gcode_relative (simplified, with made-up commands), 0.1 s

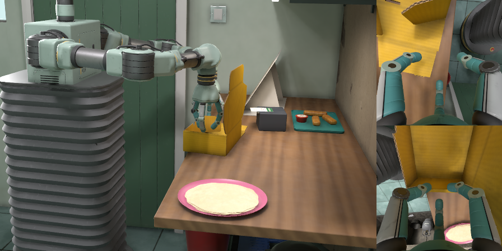R 562 -81 99, 0 4 -100, 82 -58 -2, 37, tips 0 -27 147, 23 14 146, -23 13 147. L 520 259 47, 3 -27 -96, -82 -56 14, 80, tips 0 48 147, 42 -24 147, -43 -24 147. Base. Camera 808 -1656 558, -18 94 -28, 98 20 2

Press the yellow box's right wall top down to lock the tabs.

T1 G91 G1 X-0.1 Y-0.3 Z-11.5 A0.1 B0.0 C-0.2 S20.6
T1 M100 (thumb) 0.0 1.1 0.1
T2 G91 G1 X0.0 Y0.0 Z0.0 A0.0 B0.0 C0.0 S80.0
